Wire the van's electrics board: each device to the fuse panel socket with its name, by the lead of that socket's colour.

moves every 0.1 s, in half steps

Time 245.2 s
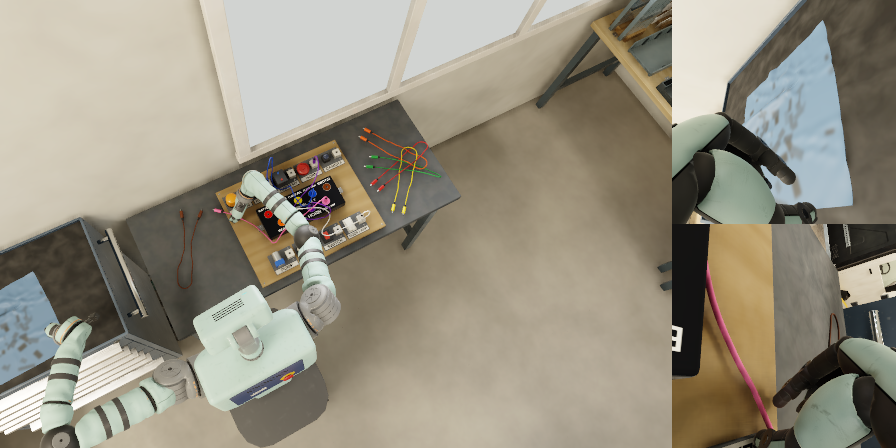C570 R439961420465593513467501406011t510523604i512557606m506537563e509919385 L323908296490597476593500463010t513476604i513444605m505464562e359849225

R501506499t503505500i501494500
Rt502505500
Rt502505500i500494500
Rt502506500i500495500
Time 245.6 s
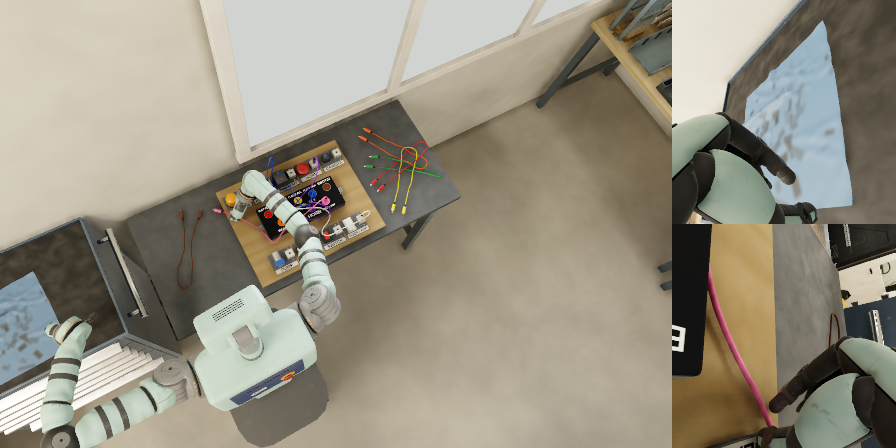C570 R439961420465593513467501406005t509526605i513551606m506537563e509919385 L323908296490597476593500463010t513476604i513444605m505464562e359849225

Rt503506500i501494500
Rt503506500i501494500
Rt504506500i501494499
Rt504507500
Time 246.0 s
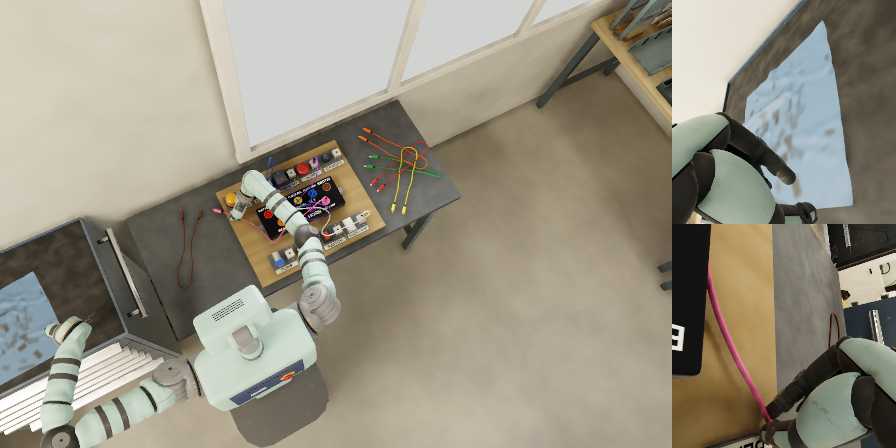C570 R439961420465593513467501406000t509531605i514544606m506537563e509919385 L323908296490597476593500463010t513476604i513444605m505464562e359849225

Rt504507500i501494498
Rt504508500
Rt504509499
hold
